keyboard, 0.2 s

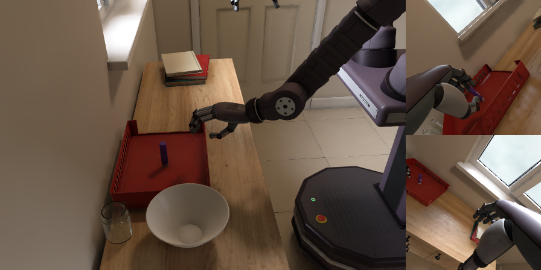R 168 337 1231, 0 100 0, -100 0 -4, 114, tips 15 -24 137, 21 109 141, 4 109 141, -13 110 136, -28 111 118. L 10 585 829, -44 89 9, 82 44 -37, 32, tips 18 -50 133, 21 -98 141, 4 -98 141, -12 -98 136, -28 -101 121. Camera 694, -2 57 82, 100 3 0

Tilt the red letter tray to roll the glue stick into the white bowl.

L> f13 w1
